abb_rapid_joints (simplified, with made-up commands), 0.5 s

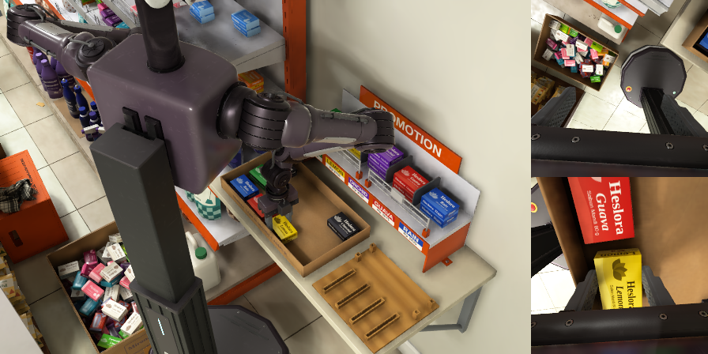R joints 61 34 -121 107 -49 -36 94, 256 -129 855, 0 0 -100, 88 -47 0, 55. L joints 103 86 -127 141 -74 -17 142, 260 291 1058, 0 0 -100, 0 -100 0, 110. Torso joints 924. Base. Camera -718 -750 2240, 58 39 -72, 52 -86 -5
T_ROB_R: MoveAbsJ [60.9,34.5,-120.8,106.8,-48.7,-35.6,94.0], v10, fine, tool0;
T_ROB_R: g_MoveTo 54.7;
T_ROB_L: MoveAbsJ [103.0,85.7,-126.6,140.6,-73.7,-17.4,142.1], v10, fine, tool0;
T_ROB_L: g_MoveTo 110.0;
Set_torso [923.5];
Set_base [0.0,0.0,0.0];

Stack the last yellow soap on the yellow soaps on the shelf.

T_ROB_R: MoveAbsJ [68.7,38.1,-117.6,117.3,-59.5,-33.0,102.7], v150, fine, tool0;
T_ROB_R: g_MoveTo 51.7;
